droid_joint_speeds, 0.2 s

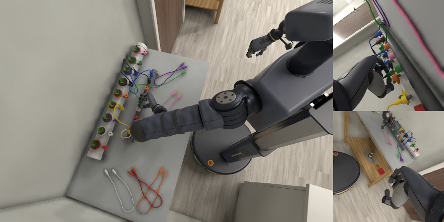R joints 51 89 -92 126 94 -28 -49, 308 -279 139, 0 0 -100, 34 94 0, 12, tips 18 28 107, 18 66 108, 6 44 74, -10 41 66, -21 39 60. L joints 54 61 -124 97 -50 -78 63, 475 445 91, 63 75 -18, -77 64 0, 5, tips 17 -32 106, 18 -60 108, 7 -45 63, -10 -43 56, -22 -42 51. Torso joints 780. Base. Camera -9 483 1106, 30 -13 -94, -54 -84 -5

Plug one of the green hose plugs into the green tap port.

[0.00, -0.01, 0.00, 0.00, -0.01, -0.01, 0.01, 0.88, 0.000, 0.000, 0.000, 0.000, 0.000, 0.000, 0.000, 0.000, 0.000, 0.000, 0.000, 0.000, 0.000, 0.000, 0.000, 0.06, 0.08, 0.02, 0.14, 0.01, 0.02, -0.10, 0.92, 0.000, 0.000, 0.000, 0.000, 0.000, 0.000, 0.000, 0.000, 0.000, 0.000, 0.000, 0.000, 0.000, 0.000, 0.000, 0.000, 0.000, 0.000, 0.00]
